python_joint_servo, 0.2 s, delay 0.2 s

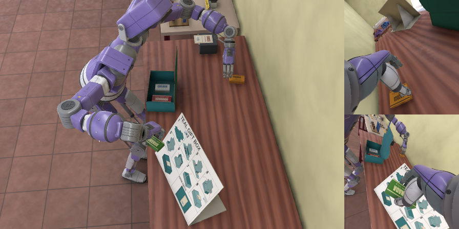R joints 92 109 -56 101 137 -85 -70, 313 -438 1094, 1 4 -100, 40 92 4, 40, tips 15 17 124, 21 72 125, 4 72 125, -13 72 122. L joints 92 60 -78 79 118 -61 -75, 520 275 870, 5 -4 -100, -18 98 -5, 75, tips 15 -3 125, 21 -93 126, 4 -94 125, -12 -96 122. Torso joints 426. Base. Camera 669 -1262 2399, -19 59 -79, 96 28 -2
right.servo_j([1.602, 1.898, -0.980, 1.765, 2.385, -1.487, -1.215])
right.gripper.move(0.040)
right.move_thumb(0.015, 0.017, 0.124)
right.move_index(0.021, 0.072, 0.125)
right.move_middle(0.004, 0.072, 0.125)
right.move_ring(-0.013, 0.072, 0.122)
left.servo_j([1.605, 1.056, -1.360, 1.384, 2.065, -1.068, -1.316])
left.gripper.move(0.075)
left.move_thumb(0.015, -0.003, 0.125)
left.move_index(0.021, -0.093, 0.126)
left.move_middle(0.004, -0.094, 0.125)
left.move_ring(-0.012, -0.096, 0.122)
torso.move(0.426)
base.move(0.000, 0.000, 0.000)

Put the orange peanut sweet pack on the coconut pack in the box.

right.servo_j([1.602, 1.901, -0.981, 1.767, 2.386, -1.487, -1.215])
right.gripper.move(0.025)
right.move_thumb(0.015, 0.032, 0.121)
right.move_index(0.021, 0.063, 0.123)
right.move_middle(0.004, 0.068, 0.124)
right.move_ring(-0.013, 0.069, 0.121)
left.servo_j([1.664, 0.802, -1.374, 0.845, 2.110, -1.279, -1.553])
left.gripper.move(0.082)
left.move_thumb(0.015, 0.001, 0.125)
left.move_index(0.021, -0.096, 0.126)
left.move_middle(0.004, -0.096, 0.125)
left.move_ring(-0.012, -0.095, 0.122)
